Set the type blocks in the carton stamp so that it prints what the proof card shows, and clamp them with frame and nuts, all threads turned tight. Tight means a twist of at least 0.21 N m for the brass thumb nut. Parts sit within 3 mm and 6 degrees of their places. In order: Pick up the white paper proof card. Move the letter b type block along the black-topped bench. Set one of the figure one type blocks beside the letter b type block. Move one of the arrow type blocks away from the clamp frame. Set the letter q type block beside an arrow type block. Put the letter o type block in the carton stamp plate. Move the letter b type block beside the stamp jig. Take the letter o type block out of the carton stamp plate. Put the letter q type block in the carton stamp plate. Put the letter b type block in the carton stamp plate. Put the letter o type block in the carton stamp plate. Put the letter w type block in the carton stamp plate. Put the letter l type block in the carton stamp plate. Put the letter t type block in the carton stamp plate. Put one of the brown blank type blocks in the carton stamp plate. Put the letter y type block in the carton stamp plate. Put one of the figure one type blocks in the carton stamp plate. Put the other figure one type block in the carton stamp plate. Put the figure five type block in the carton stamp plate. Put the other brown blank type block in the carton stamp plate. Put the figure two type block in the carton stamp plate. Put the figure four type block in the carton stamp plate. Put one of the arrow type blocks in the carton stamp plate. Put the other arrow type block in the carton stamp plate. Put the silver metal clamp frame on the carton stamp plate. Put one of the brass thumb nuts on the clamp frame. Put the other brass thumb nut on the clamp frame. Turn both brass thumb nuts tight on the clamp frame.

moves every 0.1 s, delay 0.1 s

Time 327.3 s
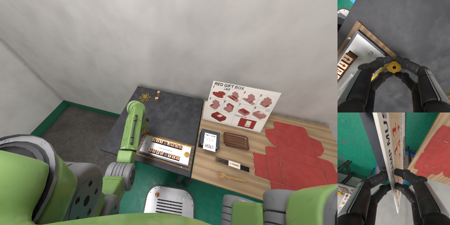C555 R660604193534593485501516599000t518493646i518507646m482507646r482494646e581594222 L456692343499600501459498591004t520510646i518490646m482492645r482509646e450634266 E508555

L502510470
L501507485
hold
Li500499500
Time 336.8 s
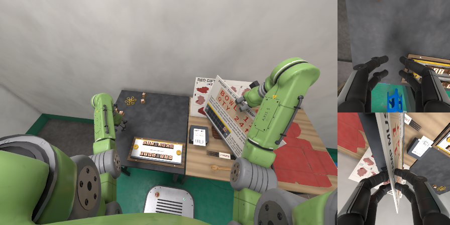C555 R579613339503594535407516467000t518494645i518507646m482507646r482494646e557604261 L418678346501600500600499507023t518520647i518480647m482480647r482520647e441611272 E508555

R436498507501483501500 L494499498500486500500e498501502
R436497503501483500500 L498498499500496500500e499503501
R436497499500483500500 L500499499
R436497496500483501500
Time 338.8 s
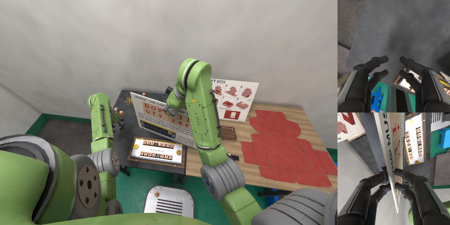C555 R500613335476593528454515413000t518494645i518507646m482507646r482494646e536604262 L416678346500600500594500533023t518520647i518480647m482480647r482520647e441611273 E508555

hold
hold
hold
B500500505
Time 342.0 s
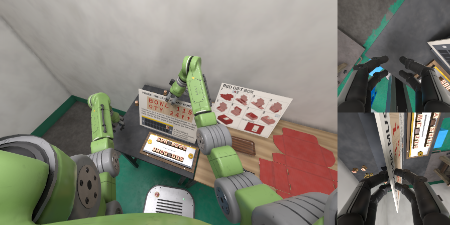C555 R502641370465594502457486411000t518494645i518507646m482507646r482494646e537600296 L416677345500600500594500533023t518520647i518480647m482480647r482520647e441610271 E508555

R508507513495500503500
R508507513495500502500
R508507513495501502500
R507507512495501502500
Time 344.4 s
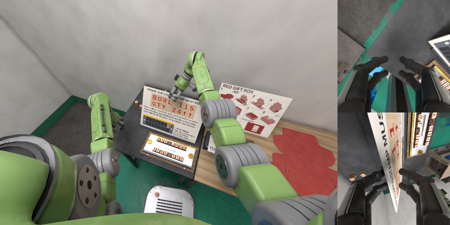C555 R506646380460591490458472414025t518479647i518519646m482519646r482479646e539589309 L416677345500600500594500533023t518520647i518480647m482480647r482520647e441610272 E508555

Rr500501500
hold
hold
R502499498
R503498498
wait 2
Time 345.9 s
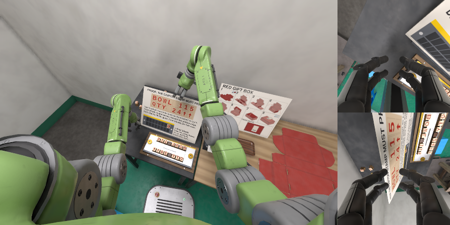C555 R513634369472596506479500402025t518479647i518520646m482520646r482480646e540598292 L447681348499600500597501526023t518520647i518480647m482480647r482520647e449614270 E508555

R514522452511450491500 L550510482500504499500
R513523451510449491500 L537516469500504499500
R513523451508449491500 L524522461500504499500
R513524451507449491500 L514521467501503499500
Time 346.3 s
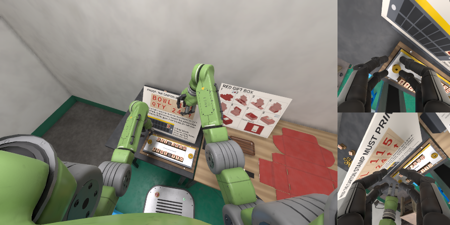C555 R519642351480598506543514411025t518479647i518520646m482520646r482480646e541604277 L462687338499600500598501520023t518520647i518480647m482480647r482520647e451615264 E508555

R513524451506448492500e505515458 L508517479e499502488
R514525452505448492500 L503510490e499504494
R513525453503448492500 L501503497
R513527453502448492500
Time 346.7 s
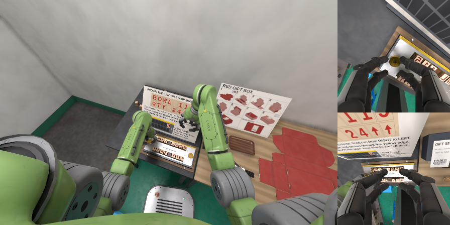C555 R525653328490599503597510478025t518479647i518520646m482520646r482480646e544609252 L465692331500600501598500519023t518520647i518480647m482480647r482520647e451617256 E508555

R513530454501450493500
R511541461500459494500
R508553471500470496500
R505558480499479498500
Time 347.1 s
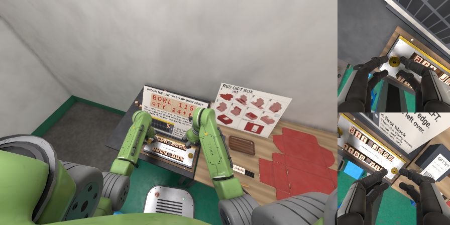C555 R530671312498600501592502539025t518479647i518520646m482520646r482480646e546613236 L465692331500600501598500519023t518520647i518480647m482480647r482520647e450617256 E508555

R504556485499484498500
R503545489500489499500
R502531492501493499500
R501515496
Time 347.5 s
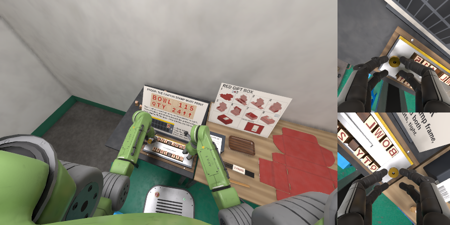C555 R531690307500600499584501555025t518479647i518520646m482520646r482480646e547619232 L465692331500600501598500519023t518520647i518480647m482480647r482520647e450617256 E508555

R500504498501499500500
hold
hold
R500500499
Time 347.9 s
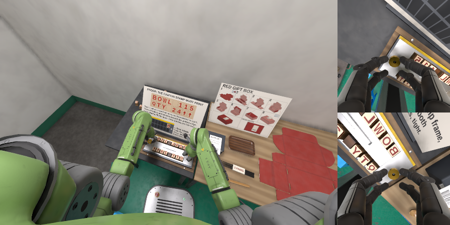C555 R531692306500600500583500556025t518479647i518520646m482520646r482480646e547620232 L465692331500600501598500519023t518520647i518480647m482480647r482520647e450617256 E508555

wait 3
Re500520500
Re500520500
R499500500
R499500501
hold
hold
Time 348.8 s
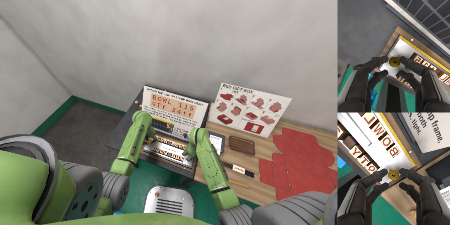C555 R531693307500600500583500556025t518479647i518520646m482520646r482480646e547620232 L465692331500600501598500519023t518520647i518480647m482480647r482520647e450617256 E508555

hold
R501504498t500501500i500499500 L501505500500501500500m500501500r500499500
R502509497 L502510500
R501511498499501500500 L502511500
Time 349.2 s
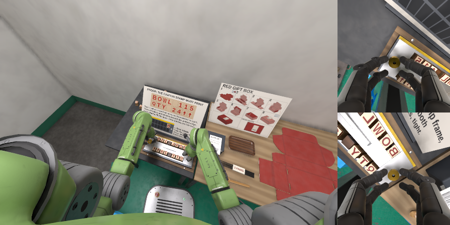C555 R532695306500600500583500556024t518480647i518520646m482520646r482480646e547621232 L466695331500600500598500518023t518520647i518480647m482480647r482520647e451618257 E508555

R500510499 L501509500500500500500
R500507500 L500507500
R500505499 L499505499
R500503499 L499503498
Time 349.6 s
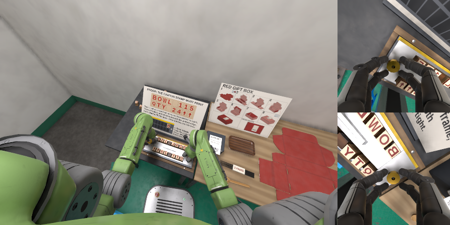C555 R532698306500600499583500556023t518480647i518519646m482520646r482480646e547622232 L466698331500600500598500518023t518520647i518480647m482481646r482519647e451619257 E508555

hold
hold
R500499499t500503500i500498500m500498500r500503500 Lt500497500i500503500m500503500r500497500
Rt500506500i500496500m500496500r500505500 Lt500494500i500506500m500505500r500495500
Ri500496500 Lr500495500
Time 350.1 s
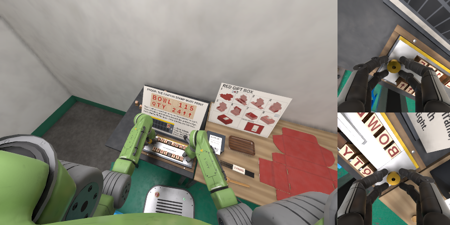C555 R532699306500600499583500556021t518482647i518518646m482519646r482481647e547622233 L466699331500600500598500518021t518518647i518481647m482482647r482518647e451619257 E508555

Rt500504500i500496500m500496500r500505500 Lt500499500i500502500m500501500r500498500
Rt500501499i500499500m500498500r500501500 Lt500494498i500509497m500509497r500491497
Rt500505498i500495498m500495498r500506498 Lt500489495i500515493m500515493r500484493
R500500499501504500500t500510496i500489495m500489495r500511495 L500500499500504500500t500486494i500518492m500518492r500482492
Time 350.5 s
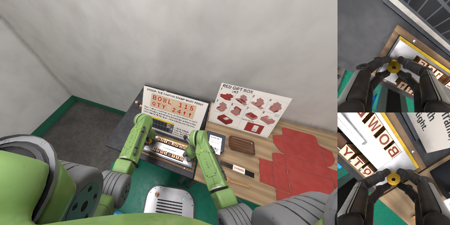C555 R532699306500600499583500556014t518485647i518515646m482516646r482486647e547622233 L466699331500600500598500518013t518515647i518486646m482486646r482514646e451619257 E508555

R500500499501524500500t500514494i500483493m500484493r500517492 L501499499500524500500t500492497i500508497m500509497r500492497
R501499500500545500500i500486494r500513494 L501499500500545500500t500494498
R501499500500555500500t500511495i500486494m500489496r500512495 L500499500500555500500
R501499499500557500500t500508497i500490496m500492497r500509496 L500499499500557500500
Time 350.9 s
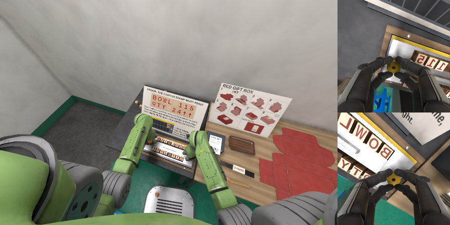C555 R532699306500600500599500513002t519491645i518508644m482508643r482492644e547624232 L466699331500600500596500472003t519510645i518491645m482491644r482509645e451620257 E508555

R500499499500557500500t499506498i500492497m500494498r500508497 L501499499500557500500t500496499i500505499m500503499r500496499
R500499500500557500500t499505499i500494498m500496499r500506498 L501499499500557500500t499498499i500503499m500501500r500498499
R500499500500557500500t499503499i500496499m500498500r500504499 L501499499500557499500t499499500i500502500m500500501r500499500
R501499500500557500500t499501500i500498500m500500501r500502500 L501499499500557499500t499500500i500501500m500499501r500500501
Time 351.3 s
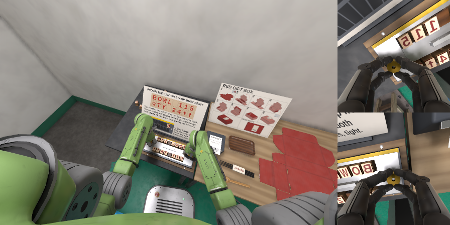C555 R531699306500600500574500433002t519491645i518509644m482508644r482492644e547627232 L466699331500600500541500409004t519511646i518490645m482491645r482509645e451623257 E508555

R501499499500557500500t499500500i500499500m500500501r500501500 L500500499500557500500i500499500m500499500r500501500
R501500499500557499500t499499500i500499500m500501501r500500501e500502500 L500500499500557500500m500499500r500501500
R501500500500557500500i500500501m500502501r500499501 L501500499500557500500t499500500m500498500r500501500
R501500499500557500500t500499500i500501500r500498501 L501500499500557500500m500498501r500502501
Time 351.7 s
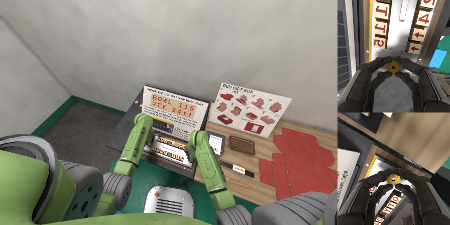C555 R531699307500600500497500400004t519490646i518510645m482509645r482492645e548629231 L466699331500600500457500410006t519511646i518489646m482490645r482510645e451625256 E508555

R501500499500557500500i500501500 L501500499500557500500t500501500i500499501
R501500499500557500500t500499500m500502500 L501500499500557500500
R501500499500557500500m500503501r500497501 L500500499500557500500
R501500499499557500500t499499501i500501501 L500500499500557500500
